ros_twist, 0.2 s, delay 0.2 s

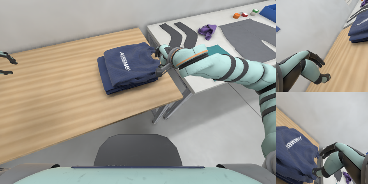R 479 -90 1002, 31 12 -94, 93 18 33, 40, tips 13 13 104, 18 66 105, 3 66 105. L 424 516 1018, 30 -2 -95, -95 11 -30, 30, tips 13 -19 104, 17 -61 105, 4 -63 105. Base. Head 0 53. Camera 140 2 1329, 48 0 -88, 0 -100 0

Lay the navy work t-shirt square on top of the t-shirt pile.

right_twist: {linear: {x: 0.000, y: 0.002, z: 0.000}, angular: {x: 0.00, y: 0.00, z: 0.00}}
right_gripper: {position: 0.040}
right_thumb: {thumb_x: 0.000, thumb_y: 0.000, thumb_z: 0.000}
right_index: {index_x: 0.000, index_y: 0.000, index_z: 0.000}
right_middle: {middle_x: 0.000, middle_y: 0.000, middle_z: 0.000}
left_twist: {linear: {x: 0.045, y: -0.122, z: -0.025}, angular: {x: -0.29, y: 0.09, z: -0.41}}
left_gripper: {position: 0.032}
left_thumb: {thumb_x: -0.008, thumb_y: 0.062, thumb_z: 0.015}
left_index: {index_x: 0.000, index_y: -0.034, index_z: 0.012}
left_middle: {middle_x: 0.000, middle_y: -0.013, middle_z: 0.009}
cmd_vel: {linear: {x: 0.000, y: 0.000}, angular: {z: 0.00}}
head: {pan: 0.00, tilt: 0.00}
